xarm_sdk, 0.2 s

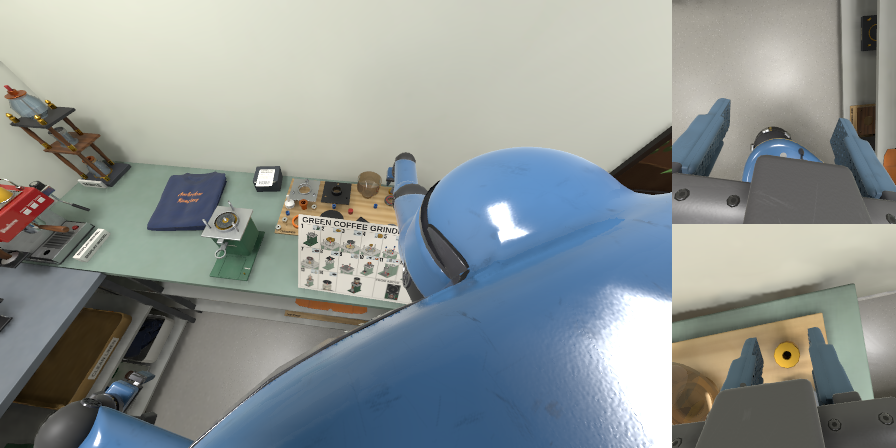R 530 -744 864, 29 -30 -91, -73 -69 0, 44. L 375 387 920, 29 18 -94, 50 -86 -1, 94. Base. Head -38 55. Camera 87 -45 1636, 45 -35 -82, -62 -79 0
right.set_servo_cartesian([529.8, -743.6, 864.3, -179.9, -24.8, -46.8])
right.set_gripper_position(394)
left.set_servo_cartesian([375.2, 386.5, 920.1, -179.6, -20.0, 30.0])
left.set_gripper_position(850)
base.move(0.0, 0.0, 0.0)
head.move(-38.0, 55.0)

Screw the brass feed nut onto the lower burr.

right.set_servo_cartesian([525.5, -737.5, 847.7, -179.8, -25.0, -46.8])
left.set_servo_cartesian([375.5, 386.6, 920.1, -179.6, -20.0, 30.0])
